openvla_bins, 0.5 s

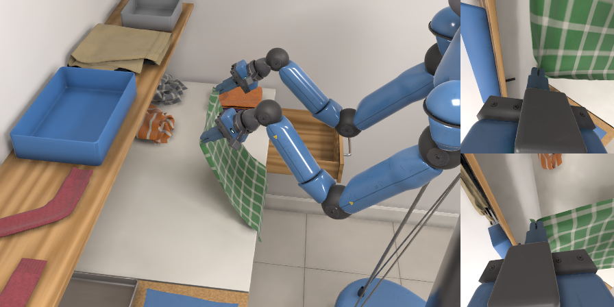R -33 -218 1882, -83 37 42, 55 70 45, 2. L -70 -49 1650, -78 27 56, 53 77 36, 2. Base. Camera 2083, 2 -79 -62

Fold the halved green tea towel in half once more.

127 128 128 128 128 128 0 128 128 128 128 128 128 0 128 128 128
